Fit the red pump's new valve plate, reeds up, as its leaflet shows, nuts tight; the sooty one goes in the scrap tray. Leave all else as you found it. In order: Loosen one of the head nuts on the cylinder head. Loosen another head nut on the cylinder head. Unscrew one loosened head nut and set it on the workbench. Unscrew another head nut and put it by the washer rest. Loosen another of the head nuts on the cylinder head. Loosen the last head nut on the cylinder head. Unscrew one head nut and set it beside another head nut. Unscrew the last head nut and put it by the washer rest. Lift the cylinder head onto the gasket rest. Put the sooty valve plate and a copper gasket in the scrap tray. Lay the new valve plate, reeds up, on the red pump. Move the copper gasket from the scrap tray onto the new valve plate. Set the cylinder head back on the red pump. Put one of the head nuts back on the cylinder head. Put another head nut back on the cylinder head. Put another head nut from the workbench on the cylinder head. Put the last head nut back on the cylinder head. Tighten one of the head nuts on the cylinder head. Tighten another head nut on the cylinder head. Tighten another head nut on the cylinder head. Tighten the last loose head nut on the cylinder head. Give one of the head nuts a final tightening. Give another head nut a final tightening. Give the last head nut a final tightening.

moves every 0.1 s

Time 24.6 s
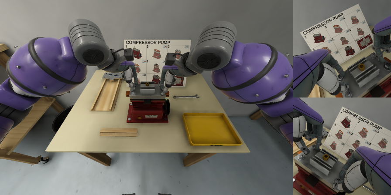C548 R518570327480598492487506599007t518528626i516558625m506544574r490540566e593556285 L486570332521597492483496401007t515466624i518432627m506456574r490460566e406552288 E500548

R518499494t494506498i499503501 L478501515t500501500i499508498
R506500491 L480502517t500501500i498508498
R499500495t500501500
Li499501500
Li499498500
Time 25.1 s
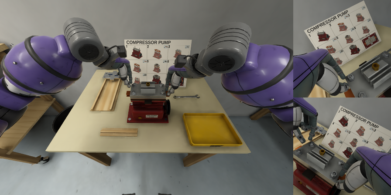C548 R521570324480598492487506599003t515534624i515560626m506544574r490540566e598556281 L481570336520598492485495401003t515467624i516441625m506457574r490460566e404552286 E500548

hold
Rt500499500
hold
R500500500 L499499501
hold
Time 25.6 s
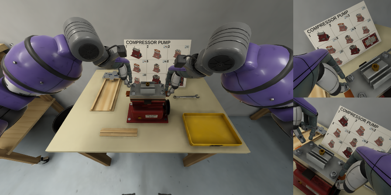C548 R521570324480598492487506599004t515533624i515560626m506544574r490540566e598556281 L481570337520598492485495401004t515467624i516440625m506456574r490460566e404552286 E500548

R499500500
hold
hold
L505501505
L511502509
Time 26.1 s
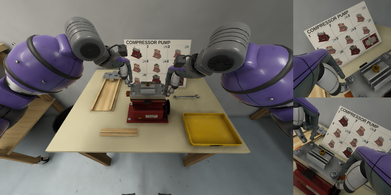C548 R521570324480598492487506599004t515533624i515560626m506544574r490540566e598556281 L482570338520598492485495401004t515467624i516440625m506456574r490460566e405552287 E500548

L519502507
L522501499
L516500485500500500500t504498500
L505501475t509494500
L488501482
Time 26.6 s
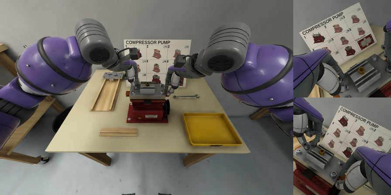C548 R521570324480598492487506599004t515533624i515560626m506544574r490540566e598556281 L488570332520598492485495401004t516467624i516439625m506456574r490460566e409553289 E500548

L478500496t501499500
L482501515t499500500i499499501
R498500501 L488501529e502494504
L500499525i496490503
L511496514i495478507
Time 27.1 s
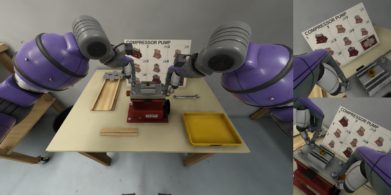C548 R521570324480598492487505599004t515533624i515560626m506544574r490540566e599555281 L486569339520598492485495401001t515469625i517449623m506456574r490460566e409551289 E500548

L514503490i496480506
L503503477i498494501
L487501482i500501499
L478499496i500504499
L482501515i500508498
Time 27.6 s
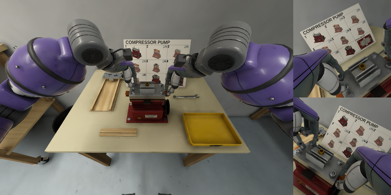C548 R521570324480598492487506599004t515533624i515560626m506544574r490540566e597555281 L484570333520598492484495401010t515467624i516428628m506456574r490460566e406552287 E500548

L490501526i500513498
L509499518i501512497
L521499504i500502500
L516500486i499498500
L504500477t506493499e494499496
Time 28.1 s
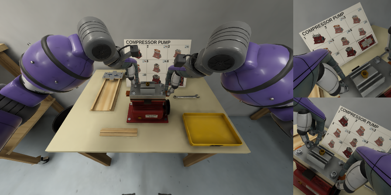C548 R521570324480598492487506599004t515533624i515560626m506544574r490540566e598555281 L488570335520598492485495401005t514468625i516441625m506457574r490460566e410552290 E500548

L487500483
L479500496t501499500
L482501514
L488501527t499501500i498503499
L499501523i497499500
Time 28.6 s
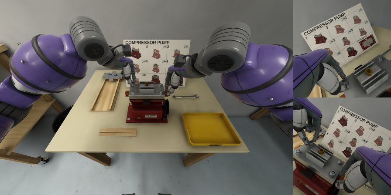C548 R521570324480598492487505599004t515533624i515560626m506544574r490540566e598556281 L484570338520598492485495401005t515469625i516440625m506456574r490460566e407552288 E500548

L512503507
L514501487
L504501477t502493499
L488500483t501497499
L478501497t501499500
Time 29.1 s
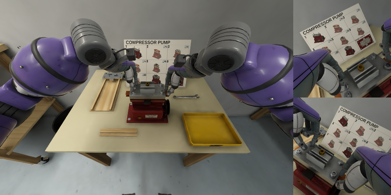C548 R521570324480598492487505599004t515533624i515560626m506544574r490540566e598556281 L487570332521597492484495401003t515466624i517439625m506456574r490460566e408553289 E500548

L481502515t500501500i499500500
L488502528
L498500525
L505500513i496487504e512495510
L509502490i497493502e504498503
